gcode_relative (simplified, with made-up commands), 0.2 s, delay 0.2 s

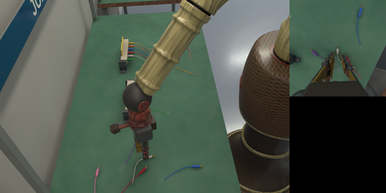R 522 465 52, 0 0 -100, -52 85 0, 24. Base. Camera 336 948 879, 22 -65 -73, -97 -25 -7

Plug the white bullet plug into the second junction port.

G91 G1 X-0.1 Y-0.1 Z-2.1
